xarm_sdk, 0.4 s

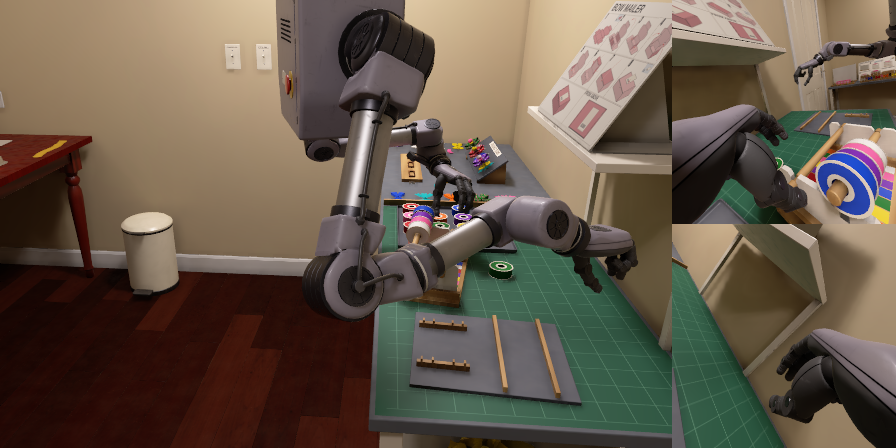R 410 -310 217, 42 0 -91, 88 25 41, 30, tips 15 24 124, 22 69 125, 5 69 126, -11 40 66, -27 38 59. L 367 244 143, -24 -53 -81, -46 80 -39, 73, tips 15 -2 124, 24 -91 125, 5 -91 126, -11 -40 66, -27 -38 59. Base. Camera -234 -1056 670, 20 90 -38, 98 -22 0
right.set_servo_cartesian([409.6, -309.6, 216.9, 155.7, 6.1, 103.4])
right.set_gripper_position(262)
right.move_thumb(14.7, 24.5, 124.0)
right.move_index(22.5, 69.3, 125.4)
right.move_middle(5.0, 68.9, 125.7)
right.move_ring(-11.3, 40.2, 65.6)
right.move_little(-27.1, 37.7, 59.3)
left.set_servo_cartesian([367.4, 243.5, 143.0, -154.6, -25.7, -161.6])
left.set_gripper_position(648)
left.move_thumb(15.2, -2.4, 124.2)
left.move_index(24.5, -90.5, 125.3)
left.move_middle(5.0, -90.6, 125.7)
left.move_ring(-11.3, -39.9, 66.1)
left.move_little(-27.1, -37.7, 59.1)
base.move(0.0, 0.0, 0.0)

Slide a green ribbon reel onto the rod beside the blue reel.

right.set_servo_cartesian([409.8, -310.0, 217.1, 155.7, 6.1, 103.4])
right.move_thumb(14.8, 24.1, 124.8)
right.move_index(22.9, 68.9, 125.4)
right.move_ring(-11.5, 40.3, 65.0)
right.move_little(-27.3, 37.7, 59.4)
left.set_servo_cartesian([391.4, 212.1, 141.8, -157.7, -11.7, -170.8])
left.set_gripper_position(651)
left.move_thumb(15.4, -2.5, 124.3)
left.move_index(24.6, -90.7, 125.3)
left.move_middle(5.0, -90.8, 125.7)
left.move_ring(-11.5, -39.9, 65.6)
left.move_little(-27.1, -37.7, 59.2)
base.move(-0.1, 0.1, 0.0)
